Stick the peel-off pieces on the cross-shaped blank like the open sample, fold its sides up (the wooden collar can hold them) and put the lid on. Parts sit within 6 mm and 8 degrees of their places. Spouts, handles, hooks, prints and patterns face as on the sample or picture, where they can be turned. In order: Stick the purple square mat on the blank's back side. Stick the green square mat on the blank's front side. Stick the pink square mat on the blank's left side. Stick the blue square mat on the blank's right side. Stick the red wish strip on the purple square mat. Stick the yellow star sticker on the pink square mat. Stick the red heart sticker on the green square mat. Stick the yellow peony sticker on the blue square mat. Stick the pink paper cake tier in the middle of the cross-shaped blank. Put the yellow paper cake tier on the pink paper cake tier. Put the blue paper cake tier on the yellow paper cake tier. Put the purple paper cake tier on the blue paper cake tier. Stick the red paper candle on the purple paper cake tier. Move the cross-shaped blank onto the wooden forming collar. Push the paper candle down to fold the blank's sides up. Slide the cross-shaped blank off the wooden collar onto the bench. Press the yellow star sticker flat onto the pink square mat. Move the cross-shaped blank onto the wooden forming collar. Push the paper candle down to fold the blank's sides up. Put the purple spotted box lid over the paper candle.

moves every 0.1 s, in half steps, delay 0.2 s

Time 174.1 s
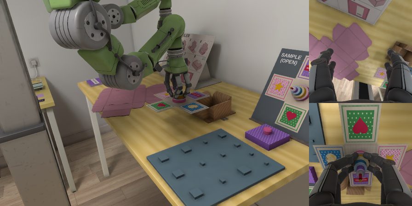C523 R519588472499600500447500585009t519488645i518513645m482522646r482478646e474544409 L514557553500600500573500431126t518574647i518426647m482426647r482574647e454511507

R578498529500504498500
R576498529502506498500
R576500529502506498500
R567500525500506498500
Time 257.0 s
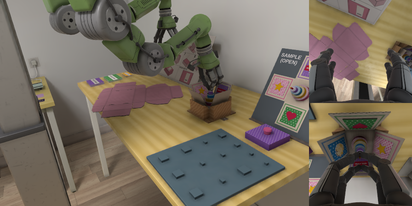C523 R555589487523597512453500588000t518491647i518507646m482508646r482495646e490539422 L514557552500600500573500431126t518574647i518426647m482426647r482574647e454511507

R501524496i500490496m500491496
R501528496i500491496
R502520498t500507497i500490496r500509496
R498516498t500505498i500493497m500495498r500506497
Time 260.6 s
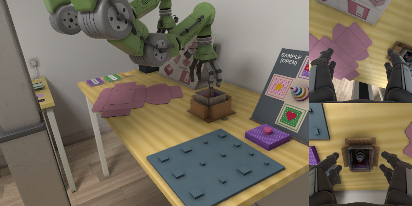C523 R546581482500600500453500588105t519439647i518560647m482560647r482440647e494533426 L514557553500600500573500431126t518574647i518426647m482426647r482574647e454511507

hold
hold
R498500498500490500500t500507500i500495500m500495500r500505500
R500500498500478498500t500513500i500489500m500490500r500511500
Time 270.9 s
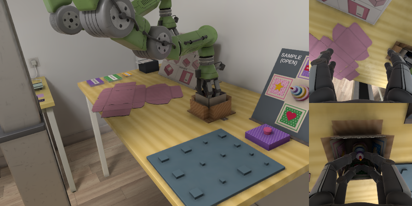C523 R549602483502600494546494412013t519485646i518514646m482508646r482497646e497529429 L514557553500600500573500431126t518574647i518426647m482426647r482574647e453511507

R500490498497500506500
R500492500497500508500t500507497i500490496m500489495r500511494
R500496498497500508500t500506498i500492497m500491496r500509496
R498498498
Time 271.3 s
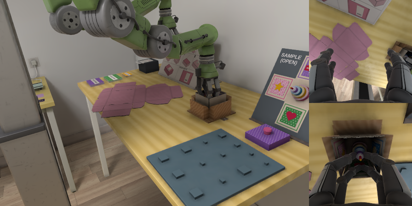C523 R549600483500600493546494412013t519485646i518514646m482508646r482497646e498528430 L514557552500600500573500431126t518574647i518426647m482426647r482574647e453511507

hold
hold
hold
R496498497
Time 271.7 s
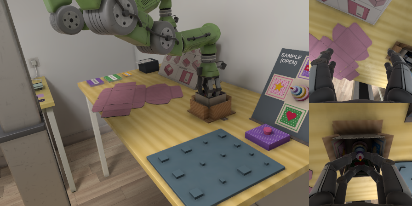C523 R549600483496600492547494412013t519485646i518514646m482508646r482496647e499526432 L514557553500600500573500431126t518574647i518426647m482426647r482574647e453511507

R494502497
R496504497
R496506497
R498506498t500507497i500490496m500489495r500511494
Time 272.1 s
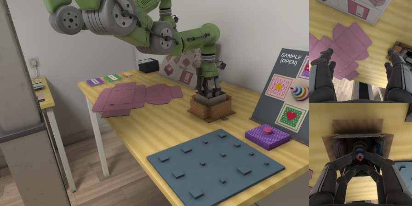C523 R548600483497600492547494412013t519485646i518514646m482508646r482496647e499526432 L514557553500600500573500431126t518574647i518426647m482426647r482574647e453511507

R498506498t500509497i500488495m500487494r500513493
Ri500487495m500486494r500514493
R497504495t500510496i500486494m500485493r500515492
Rt500509497i500487495m500486494r500514493
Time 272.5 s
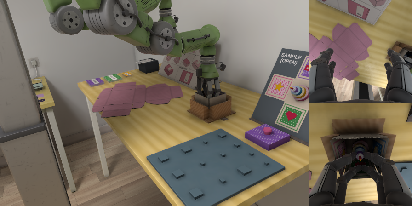C523 R549602484497600492547494412013t519485646i518514646m482508646r482497646e499527432 L514557553500600500573500431126t518574647i518426647m482426647r482574647e453511507

Rt500510496i500485494m500484493r500516492
Rt500511496i500483493m500483492r500517491
Rt500512495i500481492m500481491r500519490
hold
R496500497
R496496497t500509496i500486494m500486493r500515492
Rt500503499i500495498m500495498r500505498
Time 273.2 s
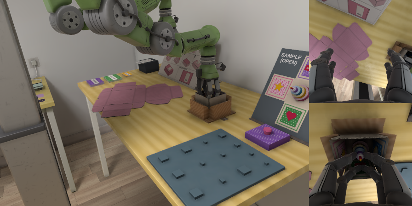C523 R549602484497600492546494412012t519485646i518514646m482507646r482497646e499527432 L514557553500600500573500431126t518574647i518426647m482426647r482574647e453511507

Rt500499500i500501500m500501500r500499500
Rt500499500i500501500m500501500
Rt500498500i500502500m500501500r500498500
Rt500498500i500502500m500502500r500498500
Rt500494500i500505500m500506500r500493500
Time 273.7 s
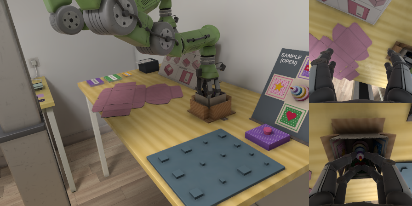C523 R548602483497600492547494412015t519484646i518515646m482509647r482496647e499527432 L514557553500600500573500431126t518574647i518426647m482426647r482574647e453511507

Rt500493500i500507500m500509500r500485500
Rt500492500i500508500r500482499
Rt499491501i500510501r500489500
Rt499490502i500512502r500495501
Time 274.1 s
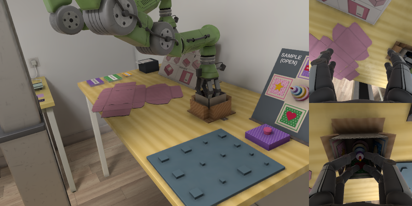C523 R548601483496600492547494412016t519483645i518515645m482516646r482487646e499527432 L514557552500600500573500431126t518574647i518426647m482426647r482574647e453511507

R498496500t500496502i500509503
R498494500t500499500i500502501m500499499r500500501
R498490498t500505499i500496499m500494498r500506498
R498484498t500507498i500493498m500491497r500508497
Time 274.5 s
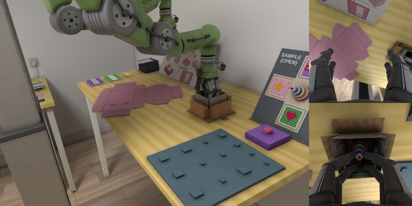C523 R548601483496600492547495412019t518480646i518516645m482517646r482484646e499527431 L514557552500600500573500431126t518574647i518426647m482426647r482574647e453511507

R498478498t500500501i500504501m500504501r500496501
R498474498
R498468498
R498464498
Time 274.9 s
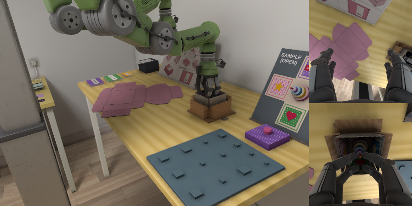C523 R548598484497600492547494412014t518484646i518514645m482513645r482487645e499526431 L514557553500600500573500431126t518574647i518426647m482426647r482574647e453511507

R498464498
R498468498
R498476498
R500482498
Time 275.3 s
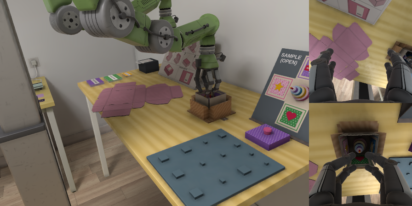C523 R548590483497600492547494412022t518481647i518519646m482519646r482481647e498525431 L514557553500600500573500431126t518574647i518426647m482426647r482574647e453511507

hold
hold
R498498498
hold
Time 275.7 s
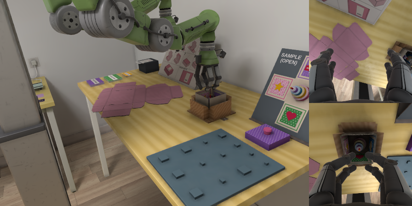C523 R548588484497600492547494412022t518481647i518519646m482519646r482481647e498524431 L514557553500600500573500431126t518574647i518426647m482426647r482574647e453511507

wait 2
R499496496500510500500t500494500i500506500m500506500r500494500
R497496495500524500500t500488500i500512500m500511500r500488500
R497494495500540500500t500484500i500516500m500516500r500484500
R497494495502552498500t500482500i500518500m500518500r500482500
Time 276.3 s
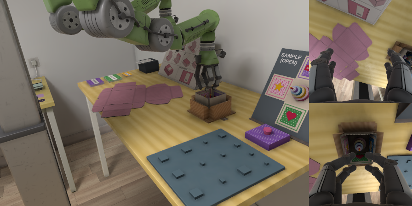C523 R548588483496600492542494409027t518478647i518521646m482521646r482479647e499524431 L514557553500600500573500431126t518574647i518426647m482426647r482574647e453511507

R497490495502566498500t500482500i500519500m500519500r500481500
R495490493502578498500t500482500i500519500m500520500r500481500
R495490493500584498500t500482500i500519500m500520500r500480500
R495490495500584498500t500484500i500517500m500517500r500483500
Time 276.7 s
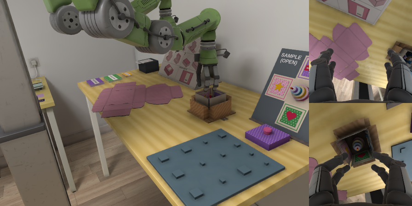C523 R548586483494600495501495400069t518456647i518542647m482542647r482458647e498526429 L514557553500600500573500431126t518574647i518426647m482426647r482574647e453511507

R497488495500584498500
R495488495500584498500
R495490495500584498500
R493490495500584498500
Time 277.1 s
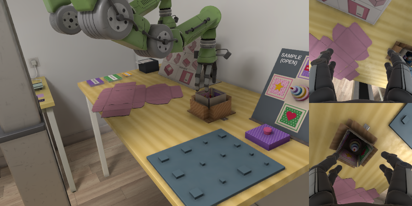C523 R547584483494600499442496419106t518438647i518561647m482561647r482439647e497529427 L514557553500600500573500431126t518574647i518426647m482426647r482574647e453511507

R495490495498584498500
R495490495498582498500
R495490495498584498500
R494494497498584498500
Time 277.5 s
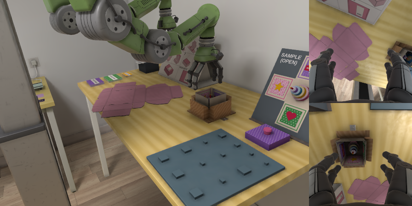C523 R546583482496600502408497460108t518438647i518562647m482561647r482439647e495531425 L514557553500600500573500431126t518574647i518426647m482426647r482574647e454511507

R496496497498584500500
R498496498498582500500
R500498498498580500500
R498498498498576500500
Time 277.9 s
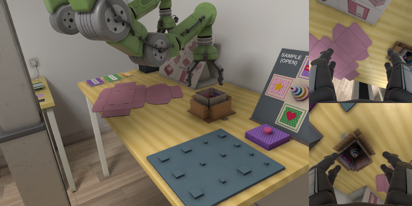C523 R546581482499600502402498521108t518438647i518562647m482561647r482439647e494533425 L514557553500600500573500431126t518574647i518426647m482426647r482574647e454511507

R498498498498570500500
R498498498498560500500
R498500498498546500500
R498498498500534500500
